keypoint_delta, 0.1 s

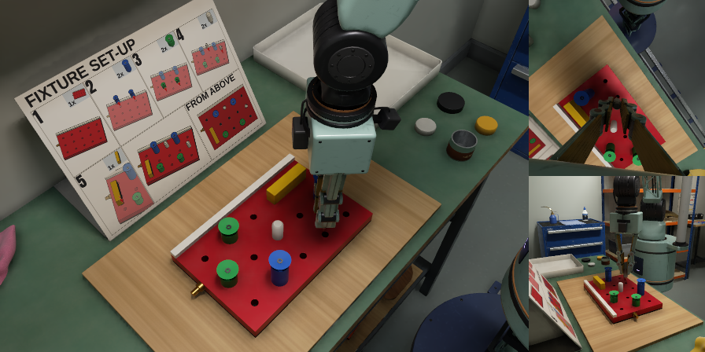R 92 713 508, -1 100 0, 2 0 -100, 19. Camera 823, -1 77 63, 100 1 0

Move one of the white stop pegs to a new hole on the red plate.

R471475510500499481499499518
